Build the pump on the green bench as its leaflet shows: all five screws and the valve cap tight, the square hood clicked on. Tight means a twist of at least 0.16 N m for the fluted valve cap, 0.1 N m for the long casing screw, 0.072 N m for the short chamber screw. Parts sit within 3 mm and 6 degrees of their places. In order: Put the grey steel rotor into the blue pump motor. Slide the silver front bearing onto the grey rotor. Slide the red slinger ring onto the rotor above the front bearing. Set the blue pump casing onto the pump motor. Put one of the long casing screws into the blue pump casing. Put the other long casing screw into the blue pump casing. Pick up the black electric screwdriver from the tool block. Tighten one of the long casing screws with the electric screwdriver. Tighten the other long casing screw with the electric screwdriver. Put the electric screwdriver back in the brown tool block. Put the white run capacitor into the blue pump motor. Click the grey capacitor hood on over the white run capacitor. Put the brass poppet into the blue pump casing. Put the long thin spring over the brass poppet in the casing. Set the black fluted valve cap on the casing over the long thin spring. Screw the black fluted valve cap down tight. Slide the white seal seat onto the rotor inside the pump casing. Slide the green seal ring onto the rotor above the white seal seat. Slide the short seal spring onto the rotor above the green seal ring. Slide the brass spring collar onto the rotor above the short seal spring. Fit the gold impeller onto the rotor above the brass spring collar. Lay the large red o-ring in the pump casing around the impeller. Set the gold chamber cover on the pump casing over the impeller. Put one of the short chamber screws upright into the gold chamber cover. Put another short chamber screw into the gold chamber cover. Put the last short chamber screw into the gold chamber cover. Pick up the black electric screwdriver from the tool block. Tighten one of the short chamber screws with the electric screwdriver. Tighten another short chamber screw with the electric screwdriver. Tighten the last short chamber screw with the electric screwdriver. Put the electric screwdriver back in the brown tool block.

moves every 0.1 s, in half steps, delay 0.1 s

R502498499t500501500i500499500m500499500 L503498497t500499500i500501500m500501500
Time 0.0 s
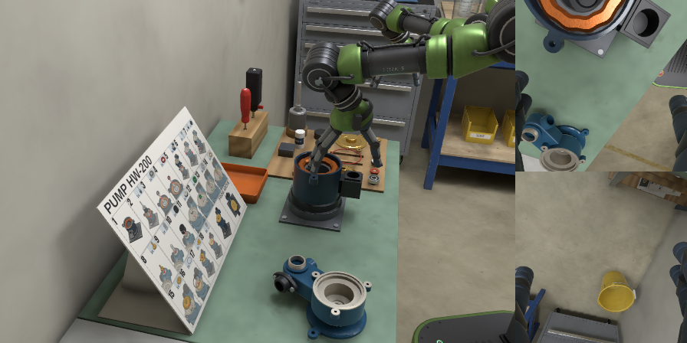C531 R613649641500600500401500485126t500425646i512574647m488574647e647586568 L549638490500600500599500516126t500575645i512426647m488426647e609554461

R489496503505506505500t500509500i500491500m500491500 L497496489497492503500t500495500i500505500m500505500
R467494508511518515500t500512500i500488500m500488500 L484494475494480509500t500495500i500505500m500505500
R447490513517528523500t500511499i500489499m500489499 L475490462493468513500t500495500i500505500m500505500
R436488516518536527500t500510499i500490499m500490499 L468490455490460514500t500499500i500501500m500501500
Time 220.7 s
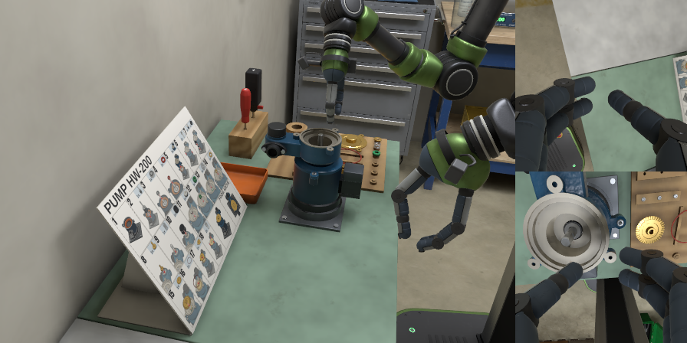C531 R549625528503600499524500597031t500476646i512524647m488523646e627611553 L557610392464591477416480551013t500515645i512486647m488485647e641613445

R582562598502500501500t500502500i500498500m500498500
R579572595502500501500t500500501m500500501
R578578591501500502500t500499501m500501501
R578582591t500499500m500501500
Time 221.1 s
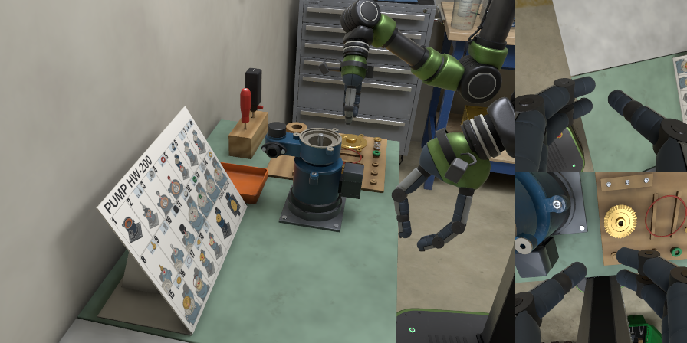C531 R562636544502600499524500597029t500477646i512522646m488522647e645613555 L557610392464591477416480551013t500515645i512486647m488485647e641613445

R578582591
R576584590
R576584588502500501500
R574584588
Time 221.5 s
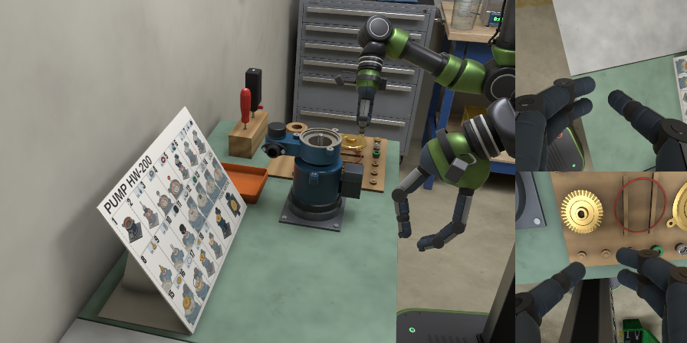C531 R574649558501600499524501597029t500476646i512522647m488523647e659612552 L557610392464591477416480551013t500515645i512486647m488485647e641613445

R574582588501500502500
R567572577
R556558564
R538540543
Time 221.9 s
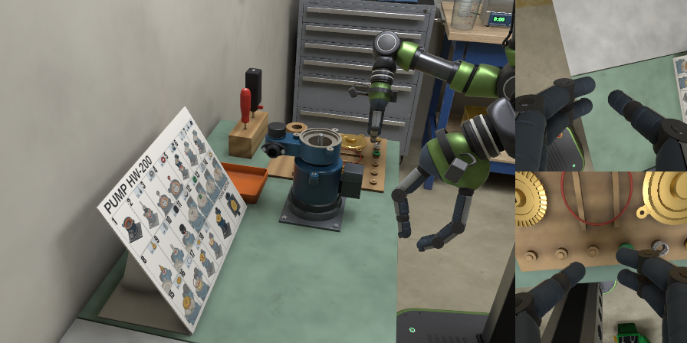C531 R586663573500600499524501597029t500476646i512522647m488523647e664611545 L557610392464591477416480551013t500515645i512486647m488485647e641613445

hold
hold
hold
hold
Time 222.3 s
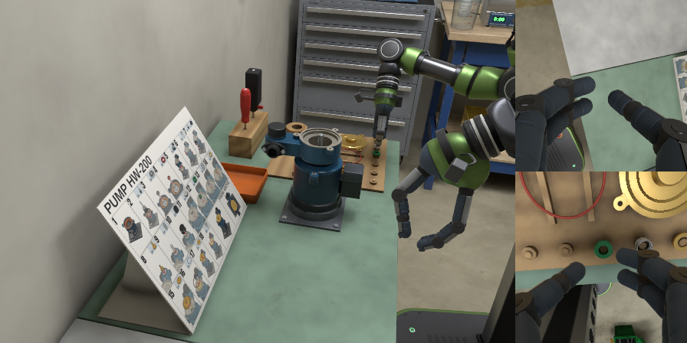C531 R589666576500600500524500597029t500476646i512522647m488523647e664611544 L557610392464591477416480551013t500515645i512486647m488485647e641613445

hold
R502502501
R502514501
R502532501
R502552501
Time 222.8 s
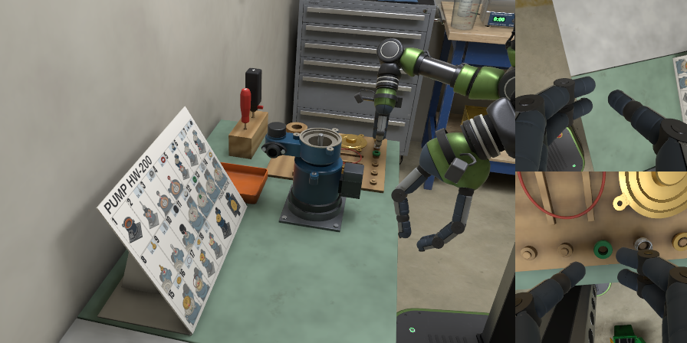C531 R589667576500600500524500597029t500476646i512522647m488523647e664611544 L557610392464591477416480551013t500515645i512486647m488485647e641613445

R502562501t500505500i500496500m500496500
R502554501i500495500m500495500
R502536501t500505500i500495500m500495500
R500518500t500505500i500495500m500495500
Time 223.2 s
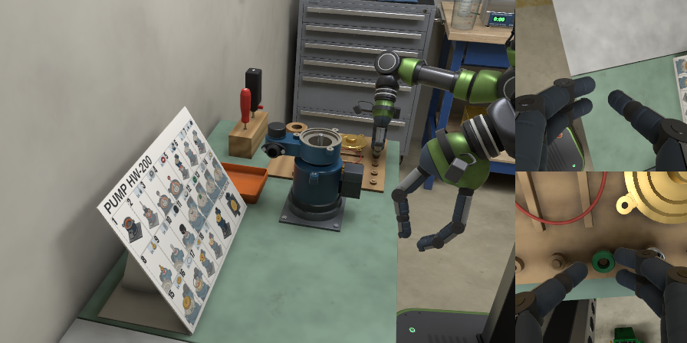C531 R589677576500600500524500597020t500481646i512518647m488519647e664611545 L557610392464591477416480551013t500515645i512486647m488485647e641613445

Rt500505500i500495500m500495500
R502502501t500501500i500499500m500495500
Rt500503499i500498499m500498499
Rt500504498i500497499m500497499
Rt500505498i500497499m500498499
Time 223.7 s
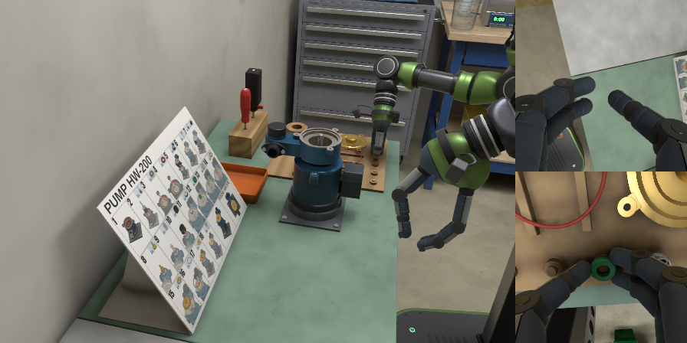C531 R589678576500600500524500597016t500483645i512516647m488516647e664611545 L557610392464591477416480551013t500515645i512486647m488485647e641613445

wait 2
R502492501
R502482501
R500462500
R497442497
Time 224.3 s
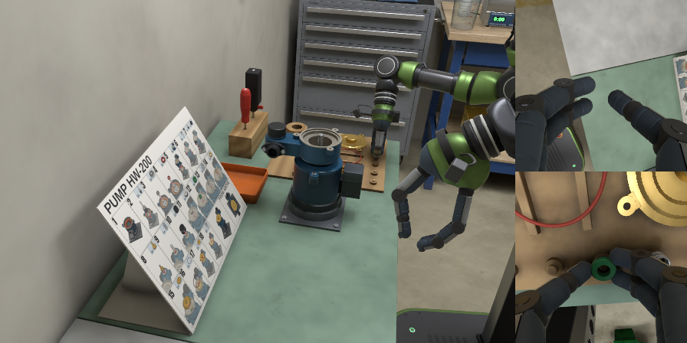C531 R589676576500600500524500597016t500483645i512516647m488516647e664611545 L557610392464591477416480551013t500515645i512486647m488485647e641613445

R486428482
R474420466
R458418446
R444416430
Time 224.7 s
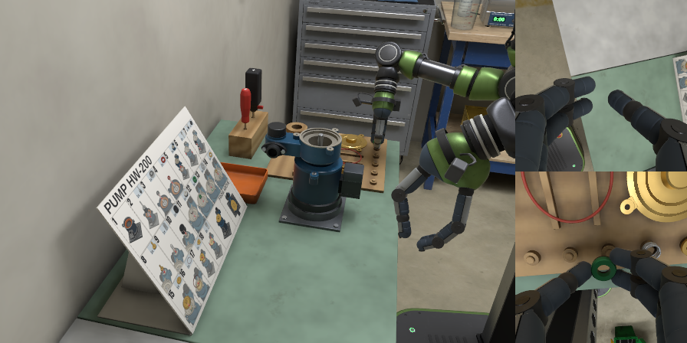C531 R585663571500600500524500597016t500483645i512516647m488516647e664611546 L557610392464591477416480551013t500515645i512486647m488485647e641613445

R434418419
R431420414
R430420413
R430420411
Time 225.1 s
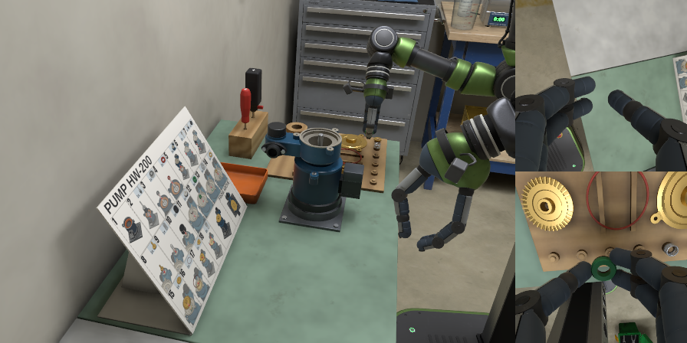C531 R575651559500600501524499597016t500483645i512516647m488516647e659612552 L557610392464591477416480551013t500515645i512486647m488485647e641613445

R430420411
R430420411
R430420411
R430422411
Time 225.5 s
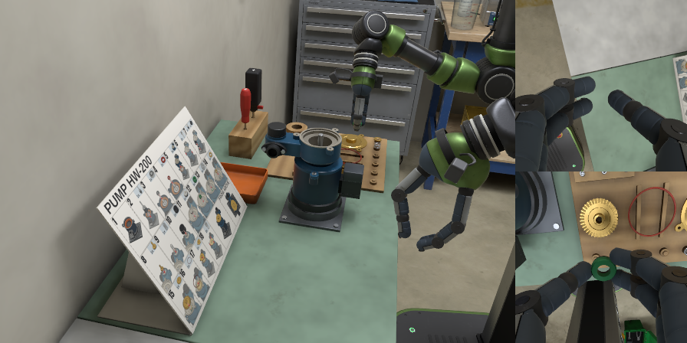C531 R561636542500600501524499597016t500483645i512516647m488516647e644613555 L557610392465591477416480551013t500515645i512486647m488485647e641613445

R429432409
R425444406
R422460401
R422474401
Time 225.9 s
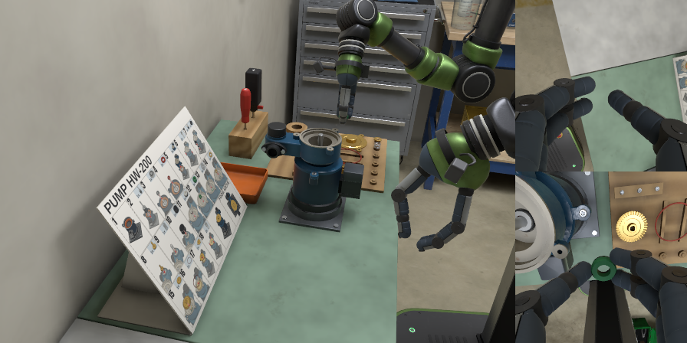C531 R548626526501600500524499597016t500483645i512516647m488516647e627611552 L557610392464591477416480551013t500515645i512486647m488485647e641613445

R433492414
R449508435
R469520461
R485522479
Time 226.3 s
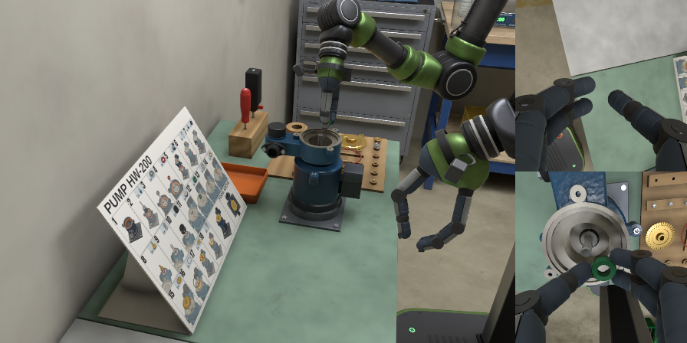C531 R538626514501600500524499597016t500483645i512516647m488516647e618608548 L557610392465591477416480551013t500515645i512486647m488485647e641613445

R495516495
hold
hold
hold
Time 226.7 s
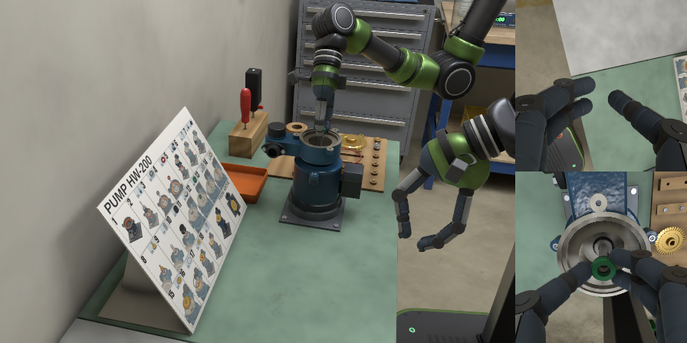C531 R537628513500600500524500597016t500483645i512516647m488516647e618608548 L557610392464591477416480551013t500515645i512486647m488485647e641613445

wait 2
R504500501502500499500
R504504501503500497500t500503499m500496498
R504508501
R501512502
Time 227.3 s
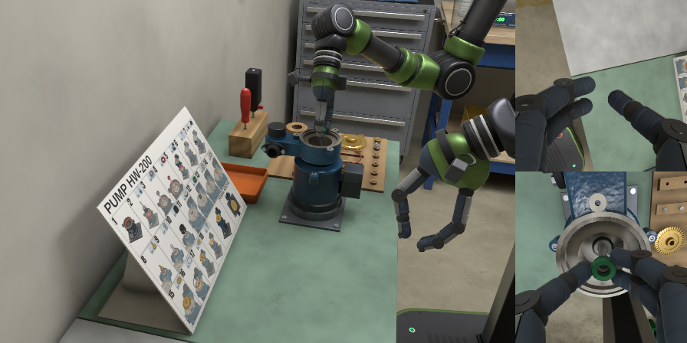C531 R537629513502600501524499597016t500483645i512516647m488516646e617607548 L557610392464591477416480551013t500515645i512486647m488485647e641613445

R501514502
R501514502
R502514501m500498500
R502514501
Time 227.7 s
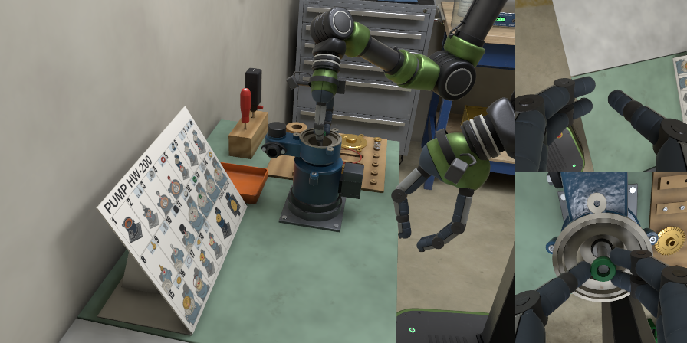C531 R537631513502600501524498597016t500483645i512516647m488516646e618608548 L557610392464591477416480551013t500515645i512486647m488485647e641613445

R502514501
R502514501t500502499
Rt500501500i500499500m500499500
Rt500499500i500501500m500501500
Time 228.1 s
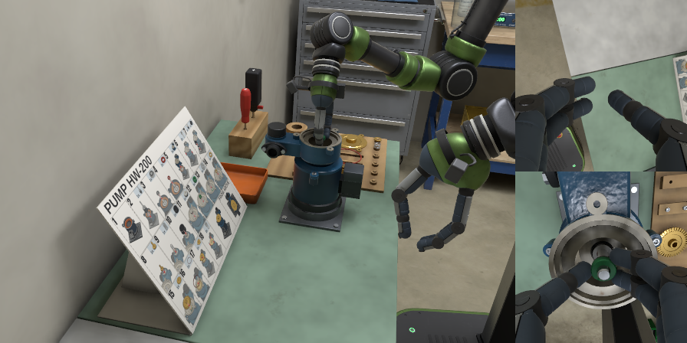C531 R537634513502600501524498597017t500483645i512517647m488517647e619608548 L557610392464591477416480551013t500515645i512486647m488485647e641613445

Rt500498500i500502500m500502500
Rt500497500i500503500m500503500
R501500502t500497500i500504500m500504500
Rt500497500i500503500m500502500
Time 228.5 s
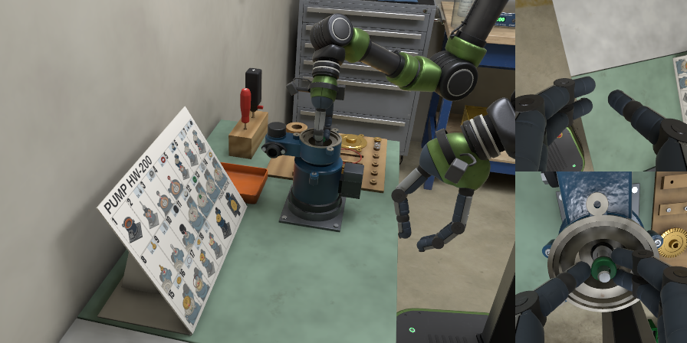C531 R537634513502600501524498597021t500481645i512519647m488519647e619608548 L557610392464591477416480551013t500515645i512486647m488485647e641613445

Rt500496500
Rm500502500
Rt500496501i500503500
Rt500496501
Rt500495501i500504500
R502500501i500504501m500502500
Ri500504501
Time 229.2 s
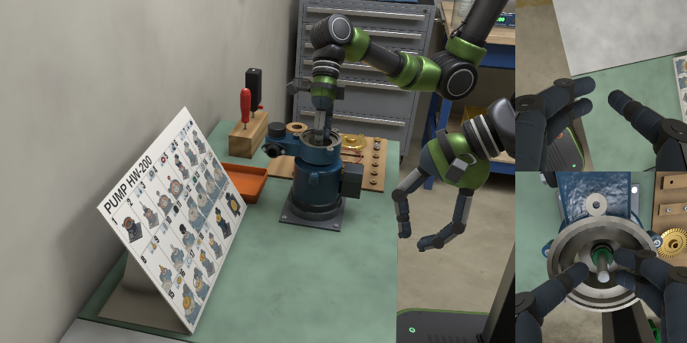C531 R537634513502600501524498597024t500479645i512520646m488521646e619608548 L557610392464591477416480551013t500515645i512486647m488485647e641613445

hold
R502498501t500491501i500508501m500506500
R502488501t500490502i500509502m500506501
R502472501t500489502m500506501
R502448501i500507501
R508434508t500497500i500501500m500499500
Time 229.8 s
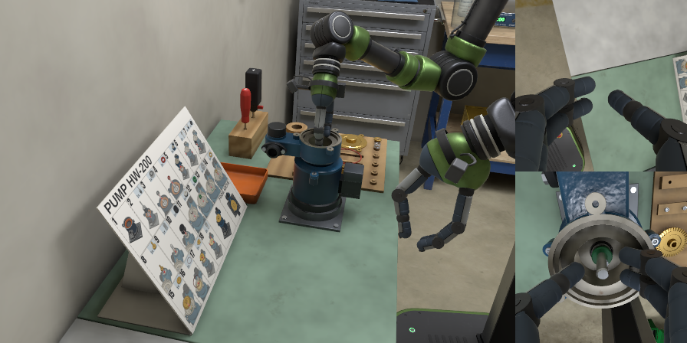C531 R537630513502600501524498597041t500469646i512528648m488527647e618608548 L557610392464591477416480551013t500515645i512486647m488485647e641613445

R520438526500504500500t500504499i500497499
R537458549500506500500t500507499i500493499m500495500
R555486574500510500500m500495500
R570512595500512500500t500505500i500494500m500495500
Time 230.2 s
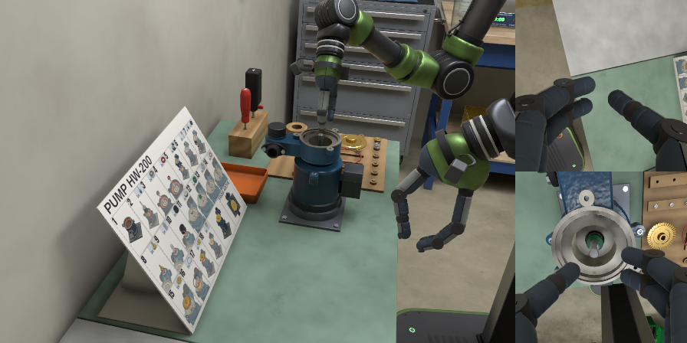C531 R540622518501600501526499597033t500474646i512525647m488524647e620608550 L557610392464591477416480551013t500515645i512486647m488485647e641613445

R578530605500514500500t500502500i500499500m500498500
R579540608500514500500t500504499i500497499m500497499
R578550605500514500500t500501500i500499500m500499500
R577560603500514500500t500504499i500497499m500497499
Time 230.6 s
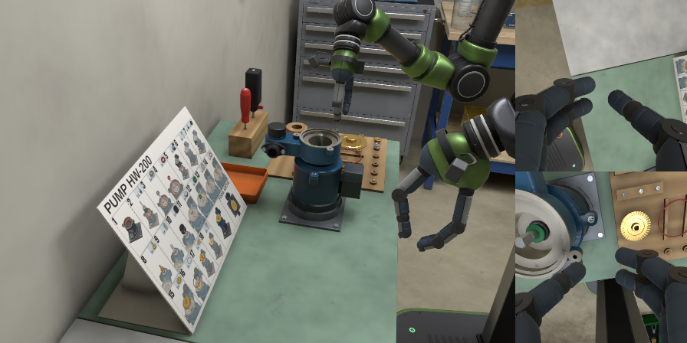C531 R555628537501600500535499594025t500478645i512521646m488520646e637612555 L557610392464591477416480551013t500515645i512486647m488485647e641613445

R575566600500514500500
R574570598502514501500t500500501i500500501m500501500
R574570598502512501500t500499501i500501501
R574572598502512501500
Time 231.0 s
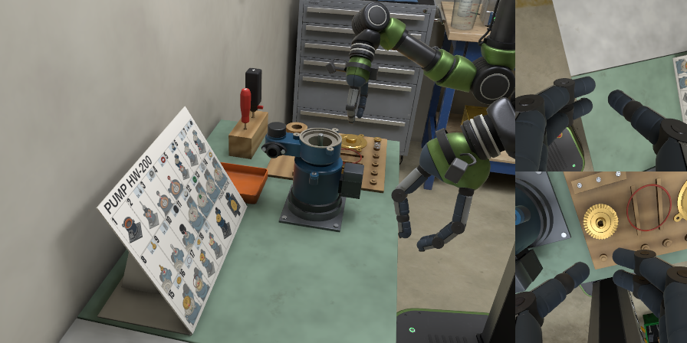C531 R565638552501600500541500591023t500480645i512520647m488519646e654613554 L557610392464591477416480551013t500515645i512486647m488485647e641613445

R574572598502512501500
R574572598502514501500
R574572598502514501500
R572572597500514500500
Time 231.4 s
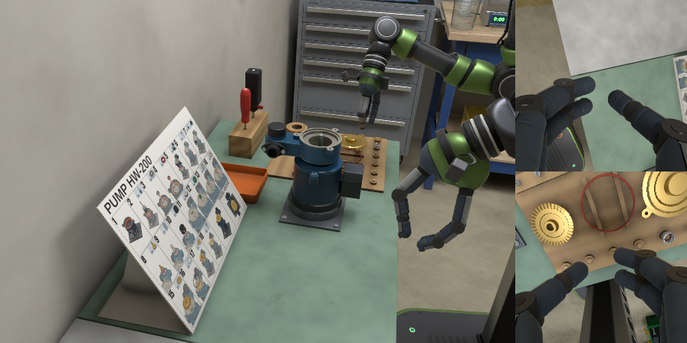C531 R579652571500600499549500587024t500479646i512520647m488520646e663612547 L557610392464591477416480551013t500515645i512486647m488485647e641613445

R568570594502512501500
R563562585502510501500
R549548566502508499500
R534532544
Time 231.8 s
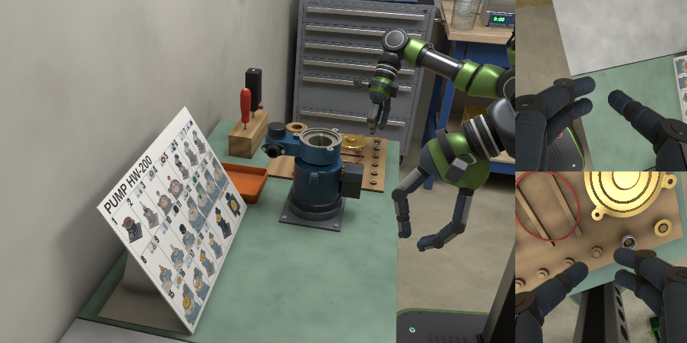C531 R590663585500600499555501584024t500479646i512520647m488520646e663611542 L557610392464591477416480551013t500515645i512486647m488485647e641613445

R519516523
R508506510
hold
hold
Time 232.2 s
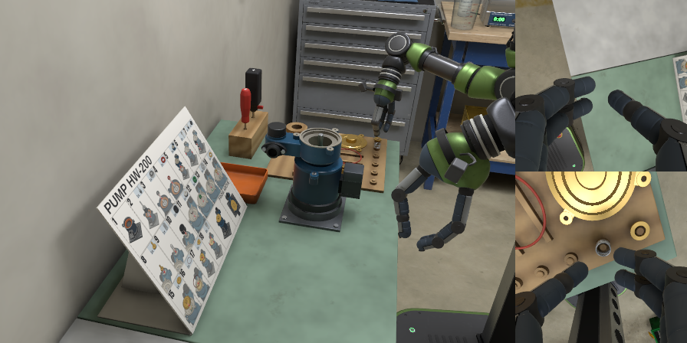C531 R592665588500600500555500583024t500479646i512520647m488520646e662611541 L557610392464591477416480551013t500515645i512486647m488485647e641613445

hold
R502500501
R502506501
R502520501
R502538501
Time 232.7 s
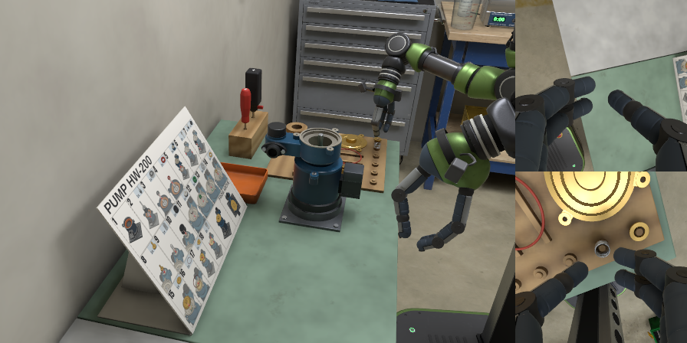C531 R592666588500600500555500583024t500479646i512520647m488520646e662611542 L557610392464591477416480551013t500515645i512486647m488485647e641613445

R500556500
R500560500t500505500i500495500m500496500
R500550500
R502532501t500505500i500494500m500496500
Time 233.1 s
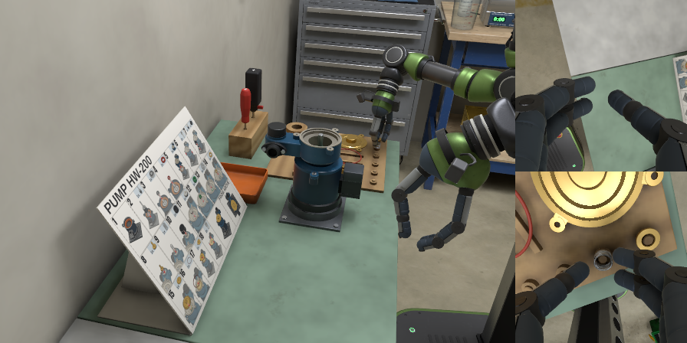C531 R592676588501600500555500583016t500483646i512516647m488517646e661611542 L557610392464591477416480551013t500515645i512486647m488485647e641613445

Rt500505500i500494500m500496500
Rt500505500i500494500m500496500
Rt500503500i500494500m500496500
Rt500503499i500498499m500499500
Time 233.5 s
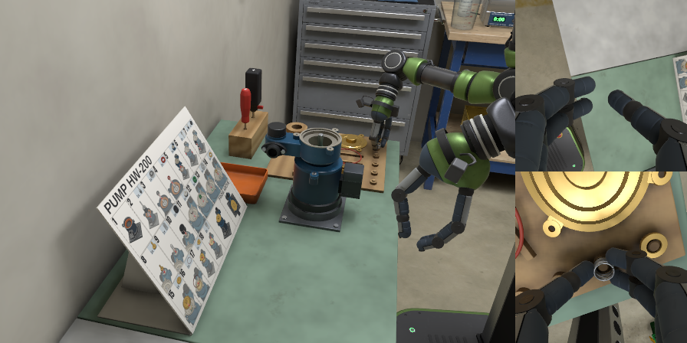C531 R592677588500600500555500583011t500486646i512512648m488514647e661611542 L557610392464591477416480551013t500515645i512486647m488485647e641613445

Rt500504498i500497498m500499499
hold
Rm500498499
Rt500503499
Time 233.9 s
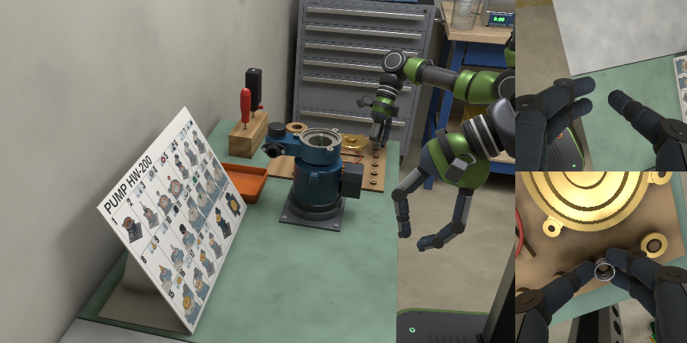C531 R592678588500600500555500583010t500487645i512513647m488515646e661611542 L557610392464591477416480551013t500515645i512486647m488485647e641613445

R500492500
R500484500
R501464498
R499444496
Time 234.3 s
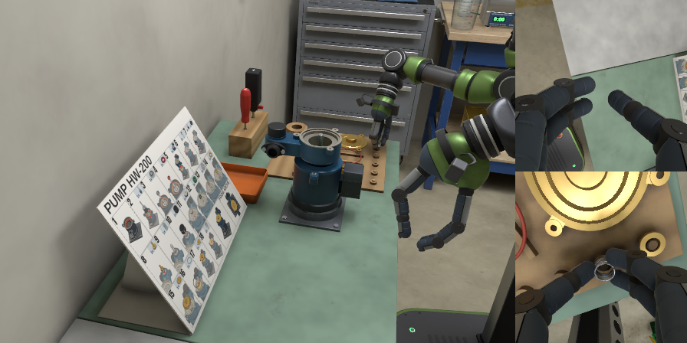C531 R591674588500600500555500583010t500487646i512513647m488515646e662611542 L557610392464591477416480551013t500515645i512486647m488485647e641613445

R489428480
R473420462
R456420437
R443424419
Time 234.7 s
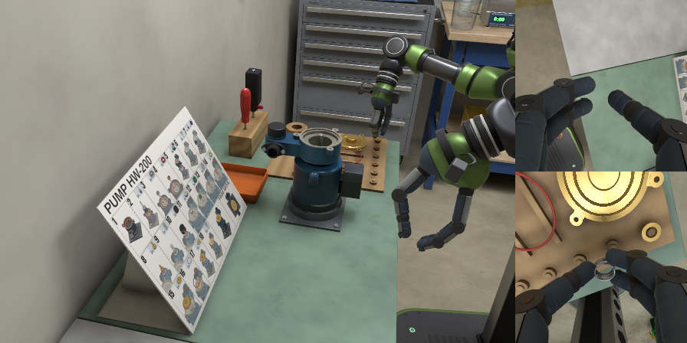C531 R586661581501600501555499583010t500487646i512513647m488515646e664611543 L557610392464591477416480551013t500515645i512486647m488485647e641613445

R434426404
R429428399
R427428398
R427428398
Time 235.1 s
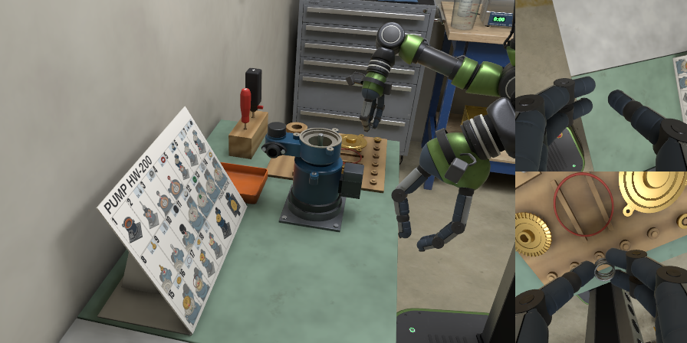C531 R574649564501600501555499583010t500487646i512513647m488515646e663612549 L557610392464591477416480551013t500515645i512486647m488485647e641613445

R427428398
R427428398
R427428398498502501500
R427428398
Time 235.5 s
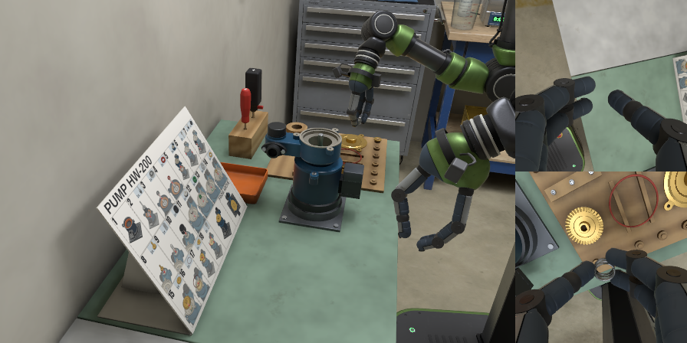C531 R561637547501600501556499583010t500487646i512513647m488515646e653613555 L557610392465591477416480551013t500515645i512486647m488485647e641613445

R428432396
R428436396
R426448394
R423460391
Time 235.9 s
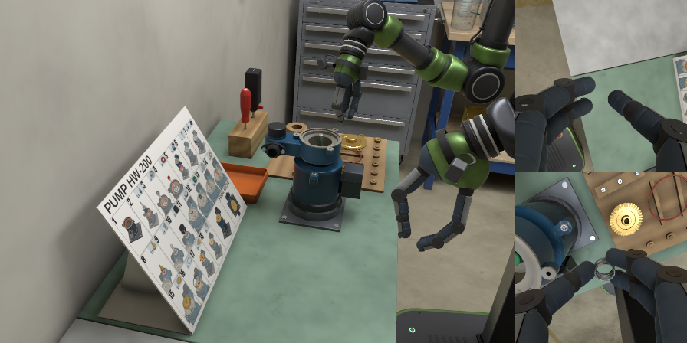C531 R549627529501600501556499583010t500487646i512513647m488515646e635612554 L557610392464591477416480551013t500515645i512486647m488485647e641613445

R428480396
R435496407
R456508433
R473514460
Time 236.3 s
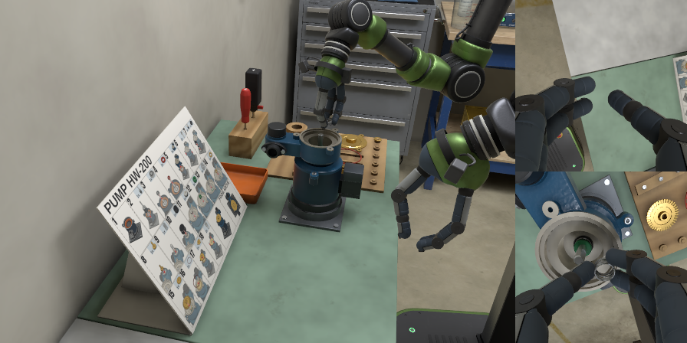C531 R538626514501600501556499583010t500487646i512513647m488515646e623609548 L557610392465591477416480551013t500515645i512486647m488485647e641613445

R488514482
hold
hold
hold
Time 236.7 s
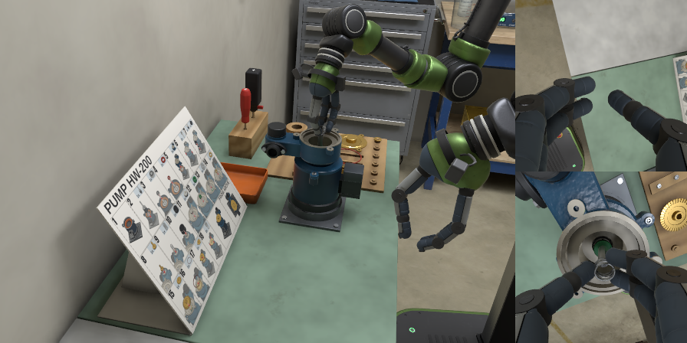C531 R537628513500600500556500583010t500487646i512513647m488515646e622609548 L557610392464591477416480551013t500515645i512486647m488485647e641613445

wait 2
R500500500503500497500
R500504500504500493500
R500508500
R499510502
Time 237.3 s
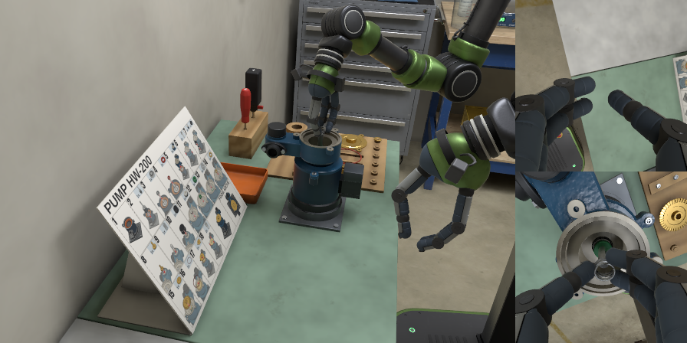C531 R536628513503600502556497583010t500487646i512513647m488515646e620608547 L557610392464591477416480551013t500515645i512486647m488485647e641613445

R501514502
R501514502
R504514501
R502512501
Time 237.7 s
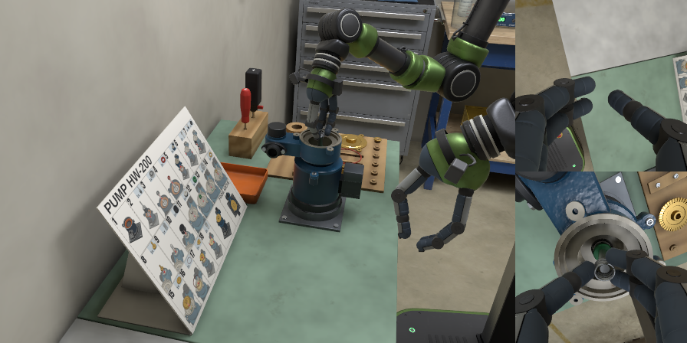C531 R536631513504600502556496583010t500487646i512513647m488515646e621609547 L557610392464591477416480551013t500515645i512486647m488485647e641613445

R502512501
R501514502
R501514502
R501514502
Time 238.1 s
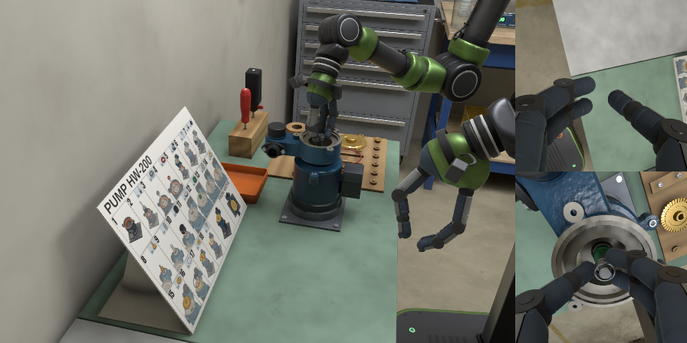C531 R536633513504600502556496583010t500487646i512513647m488515646e622609548 L557610392464591477416480551013t500515645i512486647m488485647e641613445

R502510501t500501499i500498499
R504506501t500501500i500499500m500499500
Rt500499500i500501500m500501500
Rt500498500i500503500m500503500
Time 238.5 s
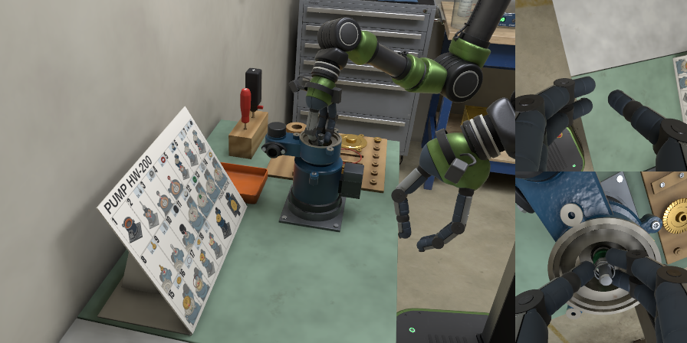C531 R536635513504600502556496583012t500486646i512513647m488515647e622609548 L557610392464591477416480551013t500515645i512486647m488485647e641613445

R502500501t500496500i500504500m500504500
Rt500496500i500504500m500504500
Rt500496500m500502500
Rt500495501m500499500
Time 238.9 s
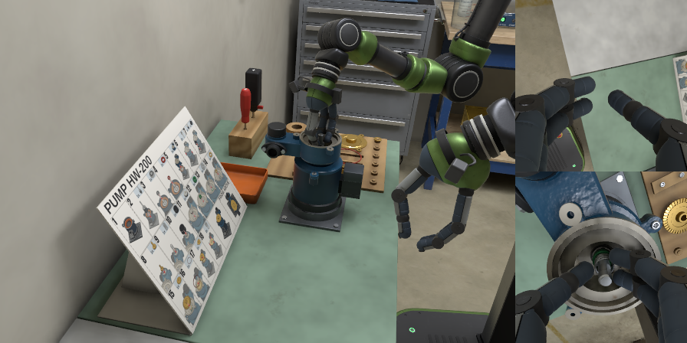C531 R537635513504600502556496583017t500484645i512517647m488519646e622609548 L557610392464591477416480551013t500515645i512486647m488485647e641613445

Rt500495501i500502500m500499500
Rt500495501i500503500
Rt500494501
Rt500494501
Rt500493502i500503501
Ri500504501
Rt500490502i500507501m500502500
R500492500t500487502i500509501m500504500
R500480500t500486502i500510501
R500458500i500510501
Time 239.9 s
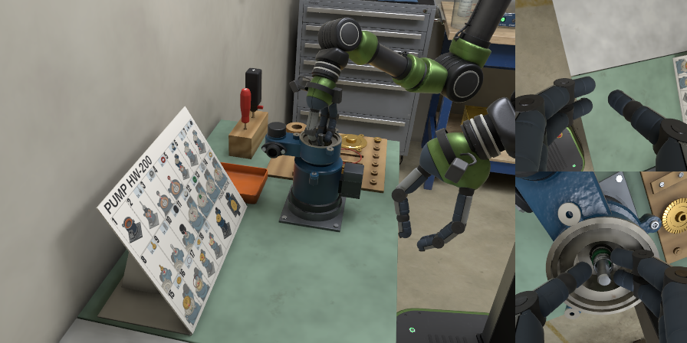C531 R537634513504600502556496583023t500480645i512520646m488520646e622609548 L557610392464591477416480551013t500515645i512486647m488485647e641613445

R502436501t500488501i500509501
R511430513t500495500i500499500
R523438531t500501499i500499500
R540466560t500507498i500496499m500498499
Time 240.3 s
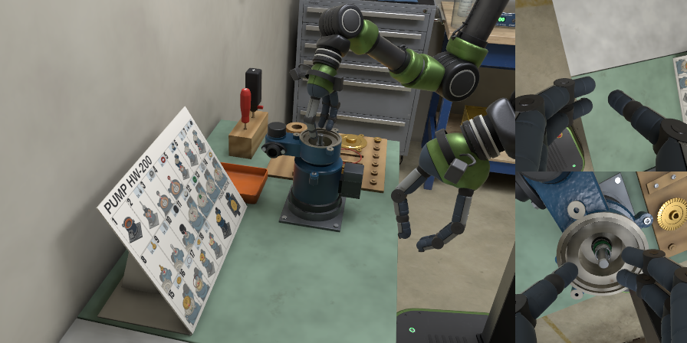C531 R538623514503600502556497583037t500469646i512526647m488522646e619608547 L556610392465591477416480551013t500515645i512486647m488485647e641613445

R556496585t500506500i500497500m500501500
R568522603499500502500
R575536610t500501500i500498500m500499500
R577544611t500502500i500499500m500501500
